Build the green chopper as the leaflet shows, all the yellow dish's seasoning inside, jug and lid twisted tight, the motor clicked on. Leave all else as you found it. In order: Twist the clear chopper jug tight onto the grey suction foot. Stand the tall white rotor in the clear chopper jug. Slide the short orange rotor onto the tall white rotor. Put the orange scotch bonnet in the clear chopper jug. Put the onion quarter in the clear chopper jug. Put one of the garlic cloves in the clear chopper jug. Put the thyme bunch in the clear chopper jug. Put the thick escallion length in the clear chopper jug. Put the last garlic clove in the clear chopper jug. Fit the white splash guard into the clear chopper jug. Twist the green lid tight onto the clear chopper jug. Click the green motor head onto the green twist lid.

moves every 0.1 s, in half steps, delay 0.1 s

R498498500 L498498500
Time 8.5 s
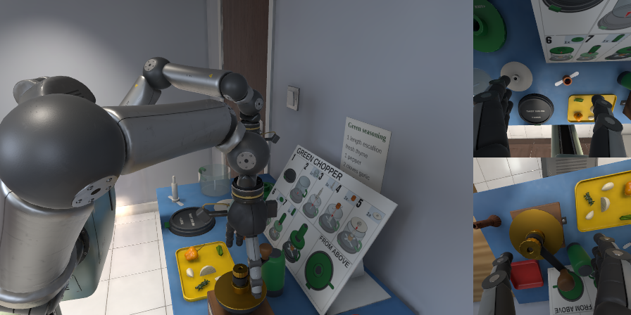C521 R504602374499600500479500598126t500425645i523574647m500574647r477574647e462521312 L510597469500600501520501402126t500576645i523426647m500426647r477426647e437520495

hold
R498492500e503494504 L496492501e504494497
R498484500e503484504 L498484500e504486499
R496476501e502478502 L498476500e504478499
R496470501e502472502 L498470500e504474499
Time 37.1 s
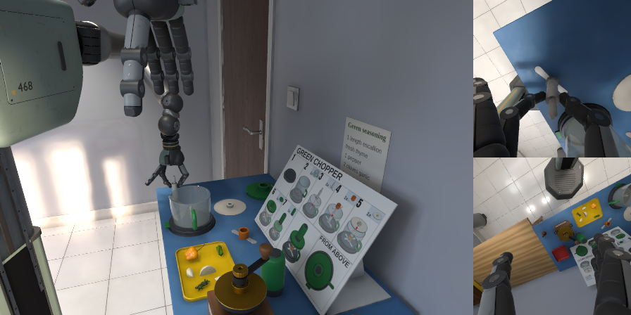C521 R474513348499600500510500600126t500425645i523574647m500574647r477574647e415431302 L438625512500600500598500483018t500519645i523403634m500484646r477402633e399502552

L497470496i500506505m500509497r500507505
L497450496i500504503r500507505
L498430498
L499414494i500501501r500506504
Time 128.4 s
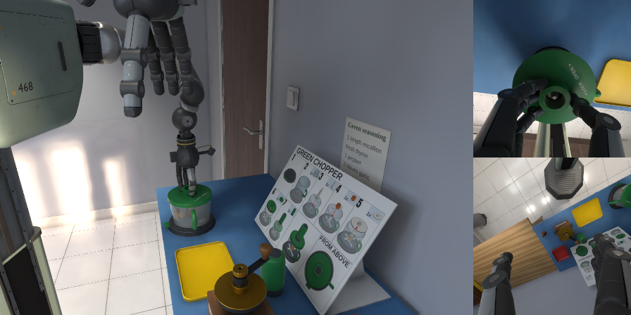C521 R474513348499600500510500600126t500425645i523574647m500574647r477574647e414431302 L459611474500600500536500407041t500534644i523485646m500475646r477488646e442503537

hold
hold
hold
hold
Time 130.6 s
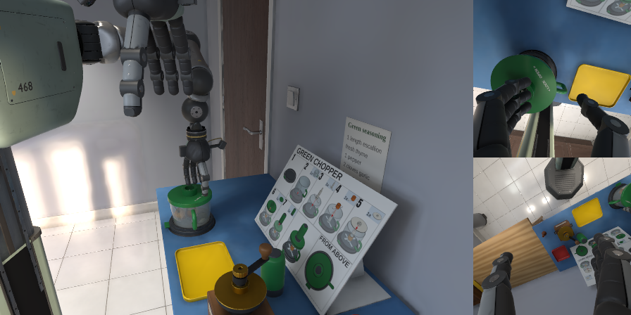C521 R474513348499600500510500600126t500425645i523574647m500574647r477574647e414431302 L472601459500600499544499410078t500552645i523456647m500456647r477456646e457499524

L574504398500486500500
L571506403500486500500t500499500
L573508401500486498500t500498500
L575508400500484498500t500497500
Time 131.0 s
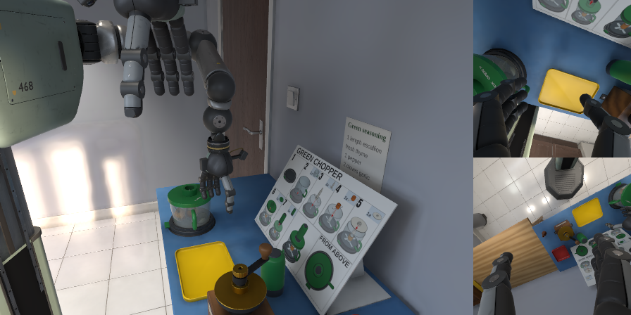C521 R474513348499600500510500600126t500425645i523574647m500574647r477574647e414431302 L489603437499600500553500415086t500555645i523451646m500452647r477452646e472500501

L575506402500484498500t500497500
L573506405500486498500t500497500
L573508405500486498500
L564506417500488498500t500498500
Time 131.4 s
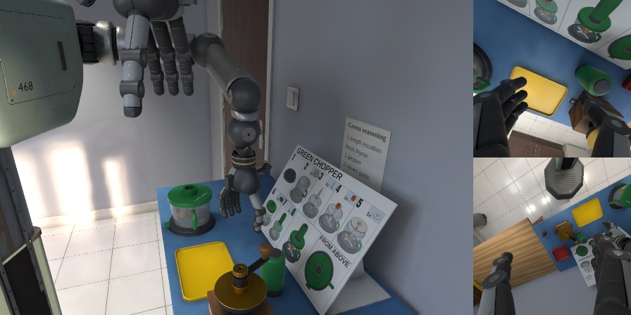C521 R474513348499600500510500600126t500425645i523574647m500574647r477574647e414431302 L506605416500600500563500422083t500552645i523451646m500452647r477452646e478503477

L554504429500490498500
L538502452498492498500
L523502473498494498500
L511500492
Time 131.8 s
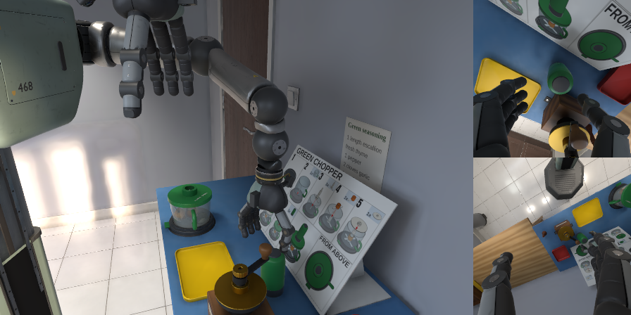C521 R474513347499600500510500600126t500425645i523574647m500574647r477574647e414431301 L518606399500600500568500427082t500551645i523451646m500452647r477452646e478506455

hold
hold
hold
hold
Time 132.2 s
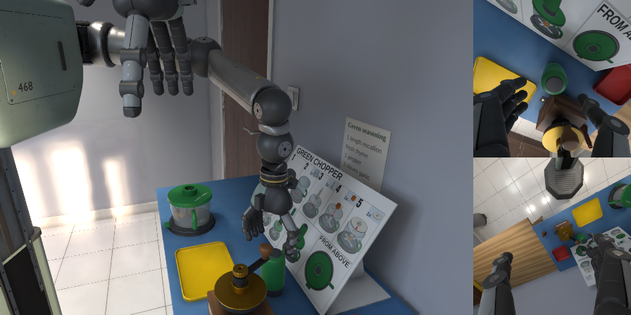C521 R474513348499600500510500600126t500425645i523574647m500574647r477574647e414431301 L520607398500600500569499428082t500551645i523451646m500452647r477452646e478506453

hold
L496498503
L497498505
hold
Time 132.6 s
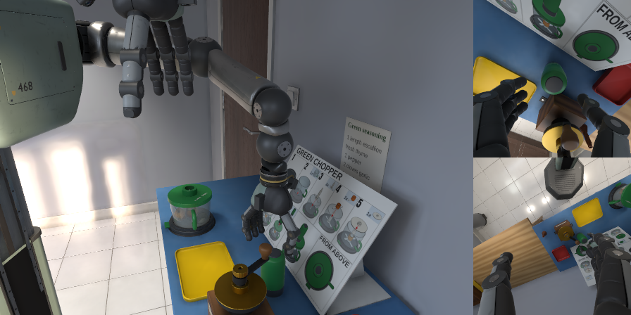C521 R474513347499600500510500600126t500425645i523574647m500574647r477574647e414431301 L520607398501600500569499428082t500551645i523451646m500452647r477452646e478506453

hold
hold
L501502504500498500500
L503510506
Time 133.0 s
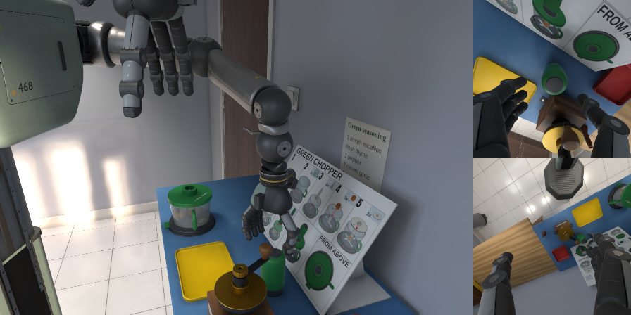C521 R474513347499600500510500600126t500425645i523574647m500574647r477574647e414431301 L520607398501600500569499428082t500551645i523451646m500452647r477452646e478506453

L505524507502496500500
L505536507t500498500i500502500m500502500r500503500
L503550506500496500500t500495500i500505500m500505500r500506500
L501558504
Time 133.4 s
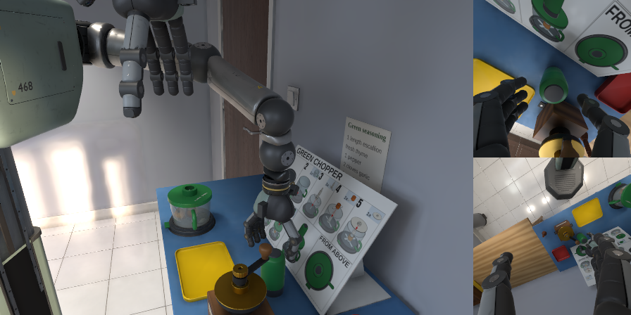C521 R474513347499600500510500600126t500425645i523574647m500574647r477574647e414431301 L522613399500600501571500430080t500550645i523452646m500452647r477453646e477509451

L496558503t500496500i500505500m500505500r500506500
L496548503500500500500t500497500i500505500m500505500r500505500
L496534503i500505500m500505500r500505500
L498520502t500497500i500505500m500505500r500505500
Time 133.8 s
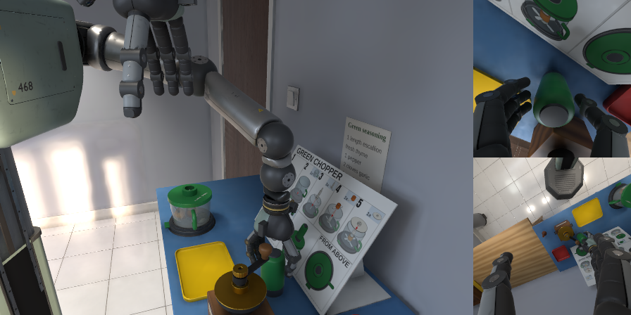C521 R474513347499600500510500600126t500425645i523574647m500574647r477574647e414431301 L522625400500600501572501430070t500546645i523458646m500458647r477460646e475517446

L496508503t500495500i500505500m500505500r500505500
L496502503t500495500i500505500m500505500r500505500
Lt500495500i500505500m500505500r500505500
Lt500495500i500505500m500505500r500505500
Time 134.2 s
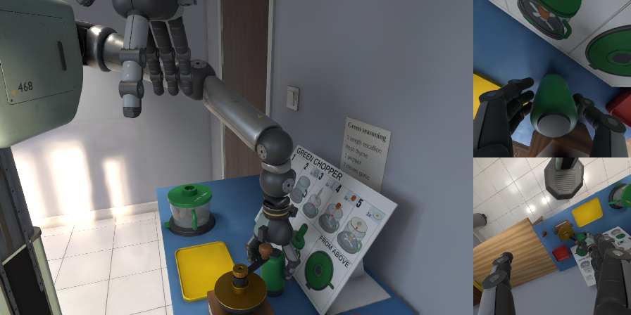C521 R474513347499600500510500600126t500425645i523574647m500574647r477574647e414431301 L522627399500600501572500430061t500542645i523463646m500464647r477465646e474519444

Lt500495500i500505500m500505500r500505500
Lt500495500i500505500m500505500r500504500
Lt500499500i500505500m500501500r500504500
Li500505500r500504500
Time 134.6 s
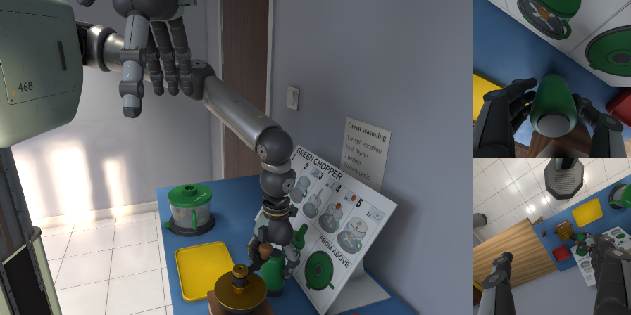C521 R474513347499600500510500600126t500425645i523574647m500574647r477574647e414431301 L522627399500600501572500430054t500538645i523469647m500467647r477470646e474519444

Lt500501500i500505500r500504500
Li500505500r500504500
Li500505500r500504500
Li500505500r500504500
